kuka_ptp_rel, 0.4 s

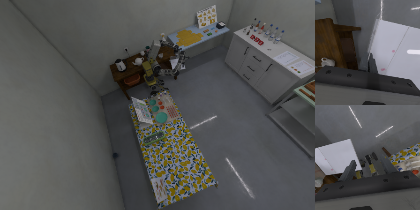R joints 124 53 -97 95 -67 108 -116, 419 -271 333, 0 0 -100, -33 -94 0, 69. L joints 107 18 -100 81 -82 95 43, 496 89 208, 6 18 -98, -30 -93 -19, 2. Torso joints 334. Base. Camera -334 -1620 1770, 8 52 -85, 91 -39 -16

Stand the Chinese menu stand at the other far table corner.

R: PTP_REL {A1 0.02, A2 0.11, A3 0.02, A4 0.04, A5 -0.03, A6 0.06, A7 -0.06}
L: PTP_REL {A1 -0.02, A2 -0.08, A3 0.00, A4 -0.07, A5 -0.01, A6 -0.02, A7 0.01}
L: GRIP(0.0)
SET_base({forward 0.1, left 0.0, turn_left -10.04})
